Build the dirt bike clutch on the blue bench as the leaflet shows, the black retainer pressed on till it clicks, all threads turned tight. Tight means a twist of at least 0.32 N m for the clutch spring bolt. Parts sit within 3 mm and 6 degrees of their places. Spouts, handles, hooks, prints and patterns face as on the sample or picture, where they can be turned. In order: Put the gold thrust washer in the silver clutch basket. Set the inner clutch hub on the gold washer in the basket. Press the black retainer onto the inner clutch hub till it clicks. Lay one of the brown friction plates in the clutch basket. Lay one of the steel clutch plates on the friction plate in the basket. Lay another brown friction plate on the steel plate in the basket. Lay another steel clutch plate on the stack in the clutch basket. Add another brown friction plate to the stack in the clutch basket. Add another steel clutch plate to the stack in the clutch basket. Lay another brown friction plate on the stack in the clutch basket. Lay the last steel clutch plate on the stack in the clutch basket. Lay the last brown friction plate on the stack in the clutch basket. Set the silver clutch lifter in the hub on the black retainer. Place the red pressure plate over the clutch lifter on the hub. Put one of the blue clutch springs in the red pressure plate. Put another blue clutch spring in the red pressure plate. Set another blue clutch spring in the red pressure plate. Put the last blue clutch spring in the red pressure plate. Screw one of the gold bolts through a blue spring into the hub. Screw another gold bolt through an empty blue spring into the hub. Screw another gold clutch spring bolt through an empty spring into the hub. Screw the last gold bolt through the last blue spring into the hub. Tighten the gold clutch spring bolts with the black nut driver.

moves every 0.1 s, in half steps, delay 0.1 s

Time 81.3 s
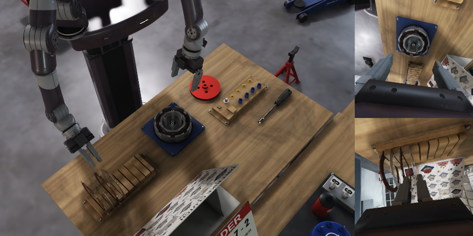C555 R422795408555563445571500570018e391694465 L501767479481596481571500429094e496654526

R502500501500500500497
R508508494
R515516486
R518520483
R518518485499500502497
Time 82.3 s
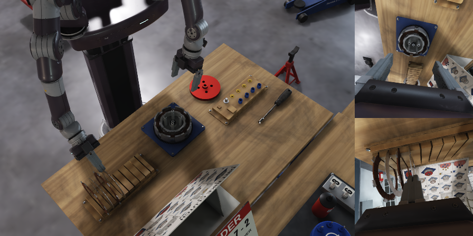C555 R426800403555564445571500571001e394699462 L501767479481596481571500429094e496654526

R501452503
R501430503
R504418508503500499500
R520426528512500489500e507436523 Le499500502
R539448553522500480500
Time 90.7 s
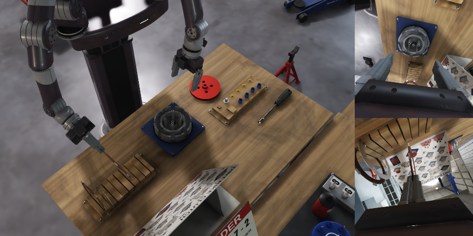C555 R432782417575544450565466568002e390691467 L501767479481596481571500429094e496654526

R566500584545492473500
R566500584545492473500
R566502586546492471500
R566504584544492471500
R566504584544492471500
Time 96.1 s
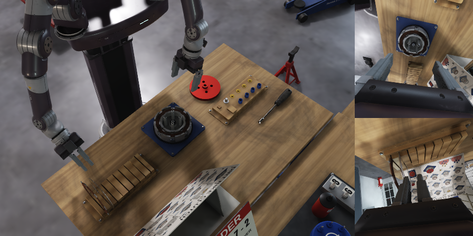C555 R413796401558564449570494571018e385698464 L501767479481596481571500429094e496654527

hold
hold
hold
hold
hold
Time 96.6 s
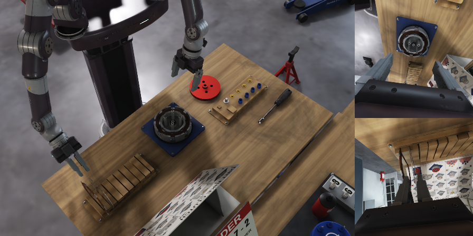C555 R412795398555563446571499571018e385698464 L501767479481596481571500429094e496654527

R509508492497500501497
R516518484
R518522483
R518518485500500500497
R511508491
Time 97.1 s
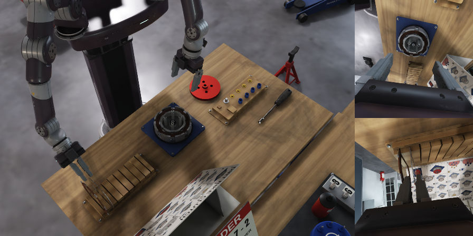C555 R416800394555563445571500571012e388704461 L501767479481596481571500429094e496654526

R505502498499502502488
hold
R499496504500500500500e502504507
R499476502
R499452502
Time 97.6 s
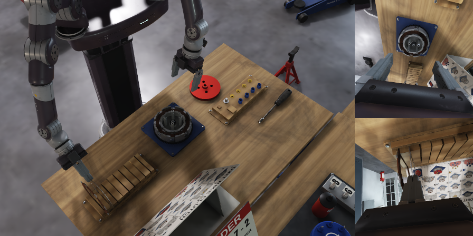C555 R416799393554563445571500571001e388703462 L501767479481596481571500429094e495654527

R501428503
R504416508501500498500
R522426529510500491500
R542446555519500481500
R558472573528500474500
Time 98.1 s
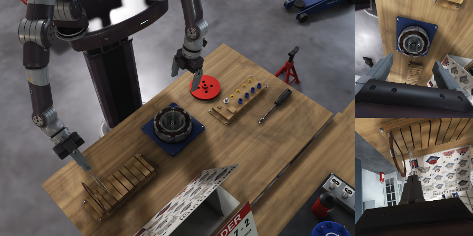C555 R421781399558564449571491570001e390686466 L501767479481596481571500429094e495654527

R565490582534500469500
R567500587538500469500
R567502589539500467500e514500503
R567502593537502466500
R567502593537502466500
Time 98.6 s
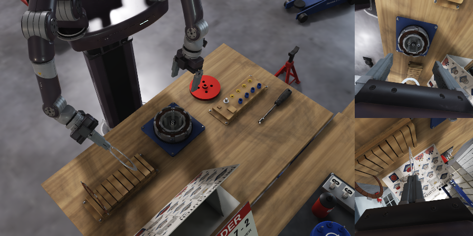C555 R437781421574559469564450558001e394683467 L501767479481596481571500429094e495655527

R568504591537500466500
R570506592539500467500
R568508591539502467500
R567510593537502466500
R569512594538500464500
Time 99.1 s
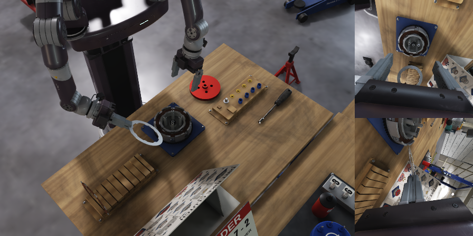C555 R455784446589543486545417533001e401691466 L501767479481596481571500429094e495655527

R568520591537500466500e544570507 Le505496491
R566540584536502468500
R560558571533502471500
R547568554525502477500
R532566536518502485500
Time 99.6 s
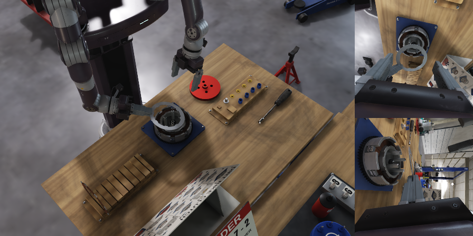C555 R472796465598521495521402504001e414715468 L501767479481596481571500429094e496654526

R516558522510500491500
R504544512
R500524506
hold
R499500502
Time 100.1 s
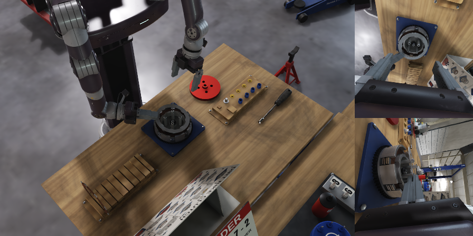C555 R474806468598517496517402500001e416728470 L501767479481596481571500429094e496654526

hold
hold
R499502502500498500500
R500508500500496500500
R501510498500494500500
R500508500500494500500
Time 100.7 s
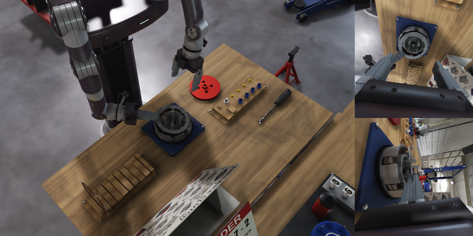C555 R474808468598518499518402500001e416729470 L501767479481596481571500429094e496654526

R499508502
R499510502
R499510504
R499506502
hold
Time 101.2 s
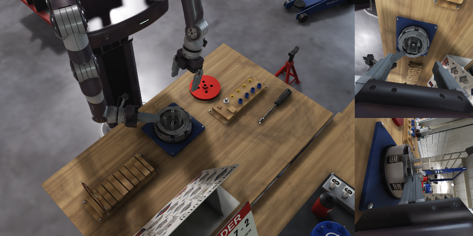C555 R474811468598518500518402500001e415732470 L501767479481596481571500429094e496654526

hold
R499498502498500499511
hold
R499498502500500500500
hold
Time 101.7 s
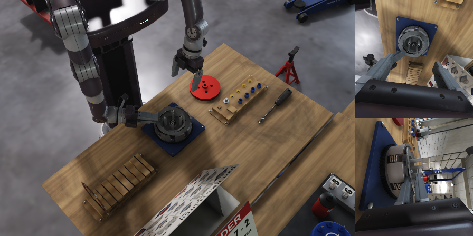C555 R474811468598518500518402501011e415732470 L501767479481596481571500429094e496654526

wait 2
R484496503
R469494504
R457490502
R449486500497500501500
R436480482487502508500
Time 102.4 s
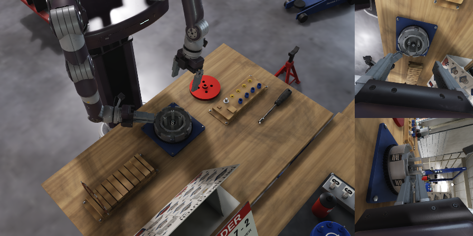C555 R468810468598518500518402501012e408730467 L501767479481596481571500429094e496654526

R422478463474504514503
R414476443461506522500
R410478431453506526500e430438501 Le499500502
R407478426450506529500e435440510 Le499502504
R410480425450508529500
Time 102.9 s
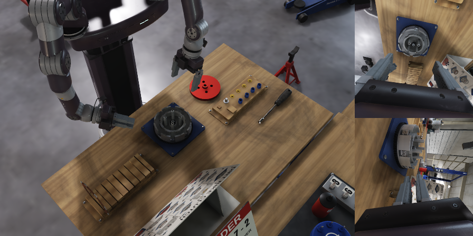C555 R445804453594532487535411530015e389715466 L501767479481596481571500429094e496654526

R412482419450508529500
R416486412452508530500
R421490403452508530500
R427492399450508529503
R431496394449508531500e490506505
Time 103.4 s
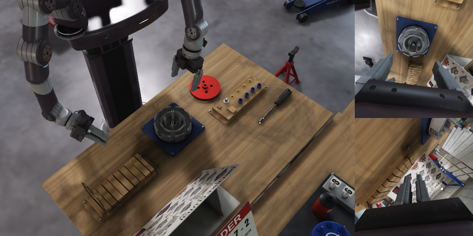C555 R423800429582544463557444561015e379708467 L501767479481596481571500429094e496654526

R434498391449510531500e494520504 Le501498496
R439496394450510529500e494528500 Le503496492
R441494400452508528500e493532496 Le503498492
R453496422463508521500
R468496447476506515500
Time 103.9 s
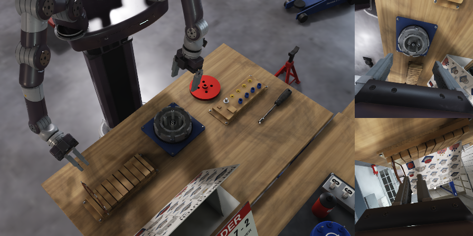C555 R407800401568540439569491572018e377716466 L501767479481596481571500429094e496654526

R484496473487504508500
hold
R499496502497502501500
hold
hold
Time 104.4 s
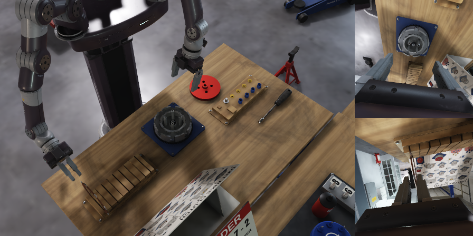C555 R404800396565538434571500570018e377717466 L501767479481596481571500429094e496654526

R510502491500500500497
R520508479500500500497
R524512479
R521510482500500500497
R512504489
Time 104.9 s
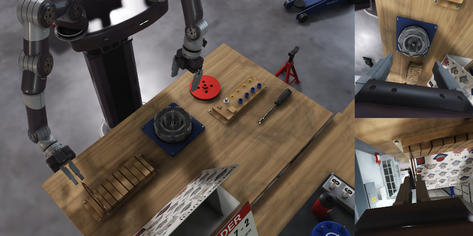C555 R408802391565538434571500571012e380721464 L501767479481596481571500429094e496654526

R505500498500500500488
hold
R501494503
R501478503
R501456503
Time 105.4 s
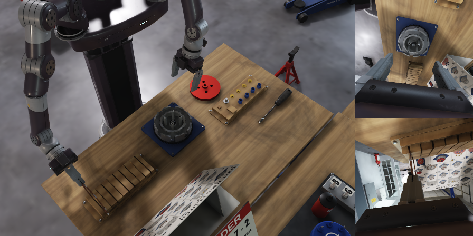C555 R409802390565538435571500571002e380720463 L501767479481596481571500429094e496654526

R501432503
R504418508500500500500
R519426525508498494500
R539442547519496488500
R556466566529494483500
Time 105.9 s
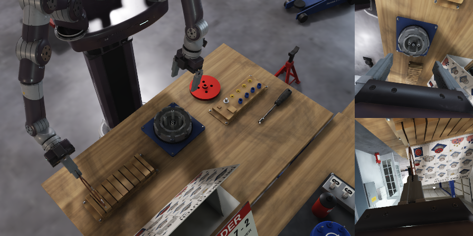C555 R412785394566540436571495570002e382701466 L501767479481596481571500429094e496654526

R566484580535492478500
R568494585538492475500
R568498585538492475500
R568500585540492476500
R568498585540492476500
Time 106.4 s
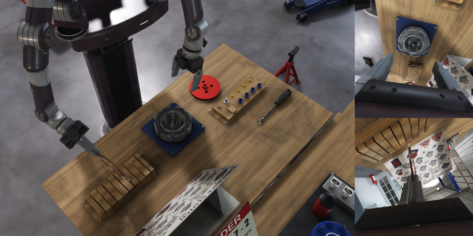C555 R429782414577545455563459566002e388692468 L501767479481596481571500429094e496654526

R568500585540494476500
R570502585540494476500
R570504585540492476500e527510482
R568504585539492473500e530518481
R568504585538494475500
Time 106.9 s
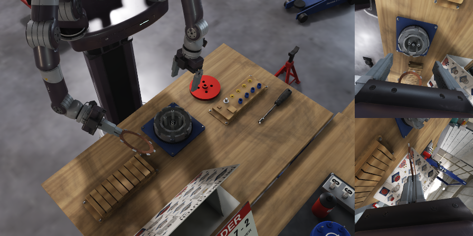C555 R447783437588541475547425547002e396693465 L501767479481596481571500429094e496653525

R569508587540494476500
R567512587540494476500
R569520583540494476500
R566538573538494477500
R559558563535494478500
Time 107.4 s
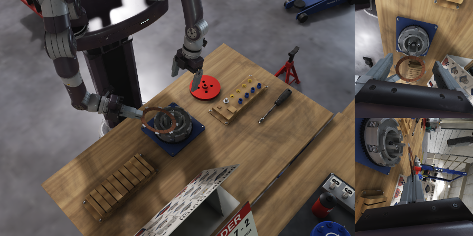C555 R465788459596527493528405517002e409706465 L501767479481596480571500429094e496653525

R543566547527496484500
R527564533517498489500
R512554519508498496500
R505544510
R501524504
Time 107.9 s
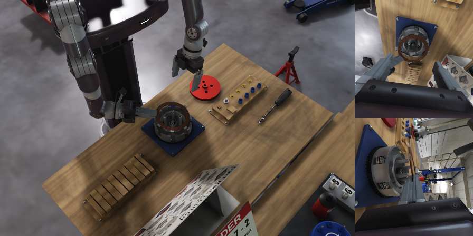C555 R474804468598517500517402500002e416726467 L501767479481596480571500429094e496653525

R499508504500502500500
R499500502
hold
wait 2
R499500502
R499504502499498497500
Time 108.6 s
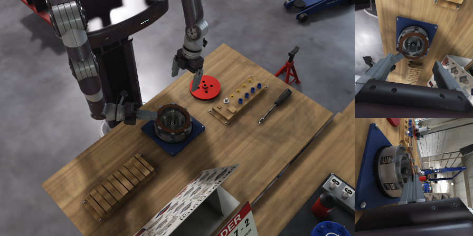C555 R474806468598518499518402500002e416728468 L501767479481596481571500429094e496653525

R497508503
R497510503
R497508501
R499510502
R499510502
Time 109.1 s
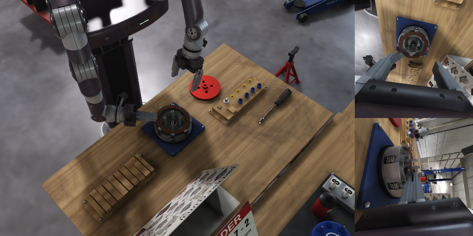C555 R473809468599517500517401501002e415731468 L501767479481596481571500429094e496653525

R499508502
hold
R499500502
hold
hold
R499498502498500499510
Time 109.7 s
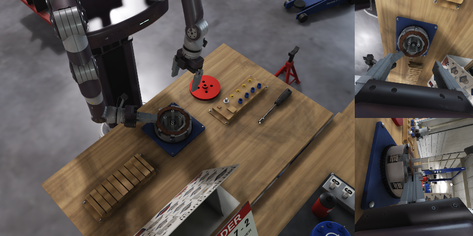C555 R473811468599517500517401501002e415732468 L501767479481596481571500429094e496653525

hold
hold
hold
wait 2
R487496502
R475494504
